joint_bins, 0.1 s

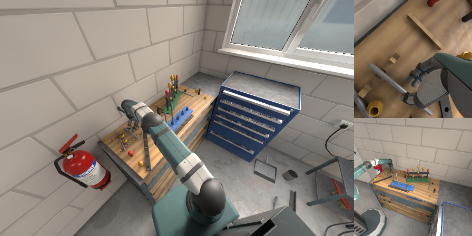R joints -15 69 43 67 77, 708 211 51, -28 53 -80, 37 -71 -60, 22, tips 15 28 124, 23 65 126, 7 65 125. Torso joints 651. Base. Head -25 45. Camera 14 138 776, 64 -30 -71, -42 -91 0

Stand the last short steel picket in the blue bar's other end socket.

127 129 129 126 128 33 128 128 128 128 128 128 128 128 128 128 128 128 128 128 128
